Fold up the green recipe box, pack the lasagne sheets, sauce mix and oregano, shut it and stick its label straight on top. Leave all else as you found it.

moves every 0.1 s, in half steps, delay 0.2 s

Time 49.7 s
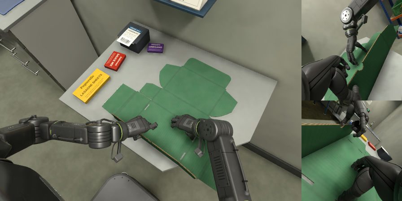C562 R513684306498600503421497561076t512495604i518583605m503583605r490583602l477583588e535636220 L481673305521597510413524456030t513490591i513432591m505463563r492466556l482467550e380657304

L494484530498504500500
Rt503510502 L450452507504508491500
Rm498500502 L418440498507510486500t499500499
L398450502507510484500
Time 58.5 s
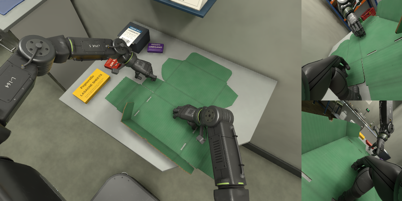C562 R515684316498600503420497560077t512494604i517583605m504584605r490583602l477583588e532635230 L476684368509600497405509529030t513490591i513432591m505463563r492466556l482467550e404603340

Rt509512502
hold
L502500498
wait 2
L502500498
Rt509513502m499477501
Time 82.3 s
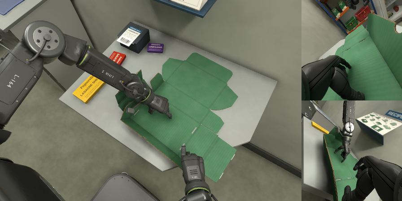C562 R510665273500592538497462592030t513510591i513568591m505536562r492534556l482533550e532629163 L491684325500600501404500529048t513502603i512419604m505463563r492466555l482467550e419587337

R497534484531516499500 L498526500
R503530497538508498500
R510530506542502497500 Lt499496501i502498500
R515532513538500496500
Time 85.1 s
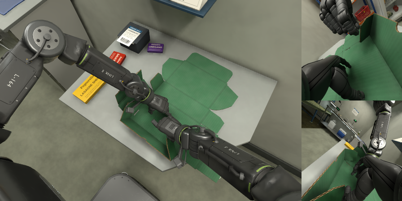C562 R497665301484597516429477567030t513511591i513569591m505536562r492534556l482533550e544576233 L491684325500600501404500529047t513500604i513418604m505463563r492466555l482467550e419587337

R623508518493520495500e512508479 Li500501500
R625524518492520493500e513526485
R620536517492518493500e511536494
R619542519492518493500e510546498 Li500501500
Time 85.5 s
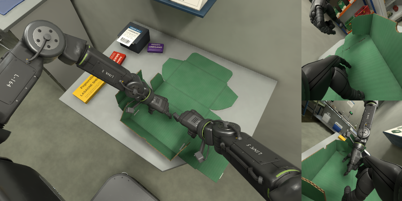C562 R517664304488598514437482575030t513510591i513569591m505536562r492534556l482533550e545574230 L491684325500600501404499530047t513500604i513418604m505463563r492466555l482467550e420587337

R617548519493518495500e508556500 Li500502500
R615552520494520493500e509568502 Li500502501
R599566521494520493500e506582507
R579582526494520493500e497594515 Li500503501e497524503
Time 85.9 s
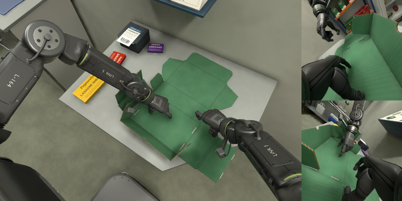C562 R536671307492599511445487582030t513510591i513569591m505536562r492534556l482533550e546583230 L491684325499600501404499529047t513500604i513418604m505463563r492466555l482467550e420587337

R550574522495516495500e493580516
R526550515
hold
Lt499490500
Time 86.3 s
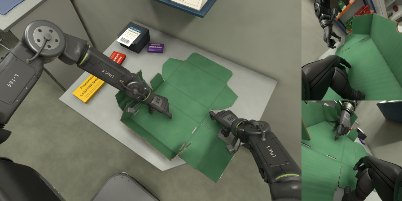C562 R547682310495600508452491587030t513510591i513569591m505536562r492534556l482533550e546596232 L491684325500600501404499530047t513501604i513418604m505463563r492466555l482467550e420587337

Li499504501
hold
R500506502
R501524504
R500538508e493540504
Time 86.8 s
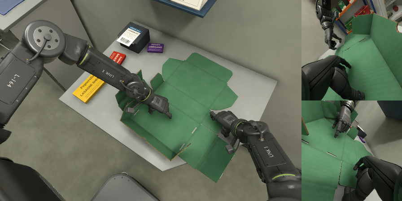C562 R547683310496600508453491588030t513510591i513569591m505536562r492534556l482533550e546597232 L491684325500600501404500530047t513501604i512418604m505463563r492466555l482467550e420587337

R494534511e492534508
R488520513 Li500505501
R485506516
R485502514
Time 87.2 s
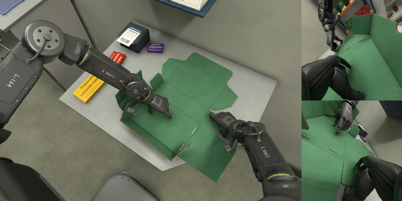C562 R547687312496600508453491588030t513510591i513569591m505536562r492534556l482533550e544601234 L491684325500600501405500530047t513501604i512418604m505463563r492466555l482467550e419587337

R488486513t501501500
R488470513502500502500
R485448514510500506500 Li501505501
R477438517514500509500t503505498
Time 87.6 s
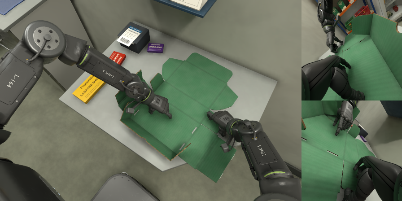C562 R545686313496600508453491588033t511507592i513569591m505536562r492534556l482533550e544600234 L491684325500600501405500530048t513502604i512419604m505463563r492466555l482467550e419587337

R471436525519500512500t503506497 Li501504501
R464444530521500512500t504507497
R457454536521500514500t504508497
R460464531521498514500t504507498
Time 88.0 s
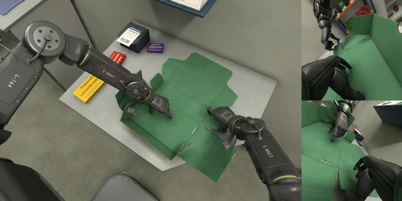C562 R543676315492598516453482587033t511507591i513569591m505536562r492534556l482533550e547595230 L492684324500600501404500530045t512500604i512421604m505463563r492466555l482467550e419587337

R490472508517498513500 Li502501501
R528490478512500508500
R560522454505502503500t502499500
R564562447498500498500t499496501
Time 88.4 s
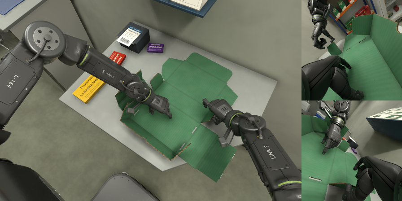C562 R538669318486596526454471584025t515515589i513569591m505536562r492534556l482533550e548597226 L492684325500600501404500529043t513497603i513419605m505463563r492466555l482467550e419587337

R543592470491500496500t498495501
R510598500489500494500 Lt500494500
R477570527489500494500 Lt500494501i501503500
R459530538490500494500t499499500 Li501502500
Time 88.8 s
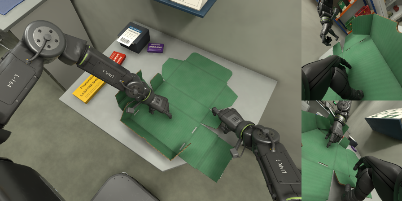C562 R547678311487596525454472584029t514511590i513569591m505536562r492534556l482533550e548604225 L492684325500600501404500529043t513497603i513420605m505463563r492466555l482467550e419587337

R459482536493500495500 Lt499495501
R462448533
R459434536502500500500
R450440542507500503500
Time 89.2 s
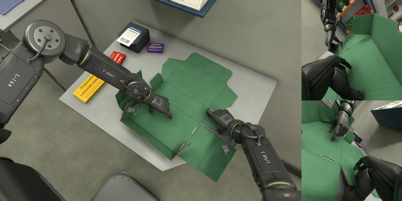C562 R541683316489597520453477585030t513510591i513569591m505536562r492534556l482533550e546602231 L492684325500600501404500529044t513498603i513420604m505463563r492466555l482467550e420587337

R439458550
R433480558500500502500 Li500501501
R429506561493500497500
R433534558486500493500
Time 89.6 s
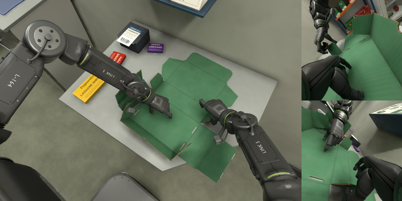C562 R533673323489597522453475585030t513510591i513569591m505536562r492534556l482533550e544597235 L492684325500600501404500529044t513498603i513421604m505463563r492466555l482467550e420587337

R440558552479500488500 Lt499495501i501500500
R452556535477500489500
R465506498483496489500
R480454455492490493500t501501500
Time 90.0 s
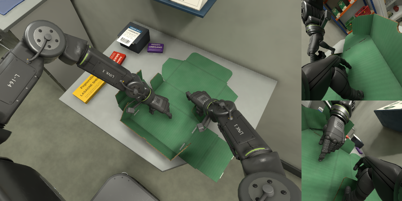C562 R522679332492599514452484587030t513510591i513569591m505536562r492534556l482533550e535597249 L492684325500600500404500529044t513498604i513420605m505463563r492466555l482467550e420587337

R497424419497486497500 Li500500501
R514428397498486500500 Li499500500
R532448386498486500500 Lt499496501
R548470383498484502500
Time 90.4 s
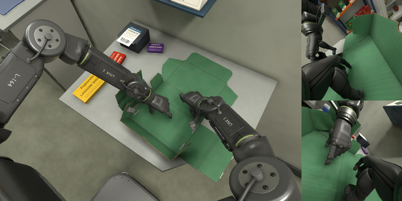C562 R519673324496600509448490585030t513511591i513569591m505536562r492534556l482533550e539584243 L492684325500600501404500529043t513497604i513420605m505463563r492466555l482467550e420587337

R560494382498484502500e549496389
R569508385498484502500t499499500e548526381
R574520388498484500500e541544378 Li500499500
R578526389498484500500e532554376
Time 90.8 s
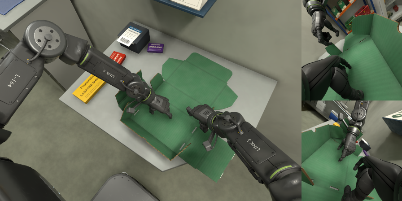C562 R527668305495600508441490580029t513511591i513569591m505536562r492534556l482533550e548581225 L492684325500600501404499529044t513498604i512420604m505463563r492466555l482467550e420587336

R578532391498484500500e524562384 Lt499496500
R576544397498486498500e512562403 Le498526502
R569566413498486498500e503560440
R553578435498486498500e498556474 Li500498501
